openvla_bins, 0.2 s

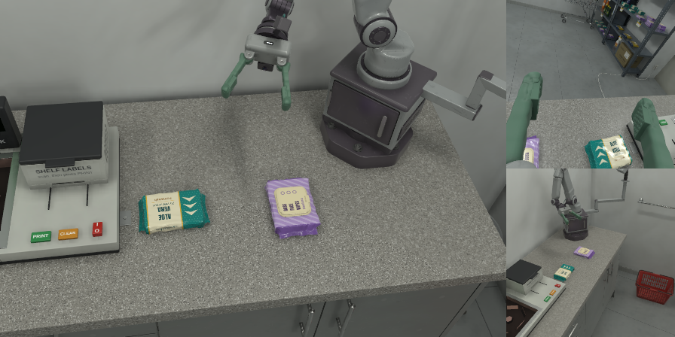R 6 -135 1026, -22 90 -37, -98 -21 6, 100. Camera 1953, 5 -64 -77

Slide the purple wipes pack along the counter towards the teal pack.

133 160 151 148 120 117 255
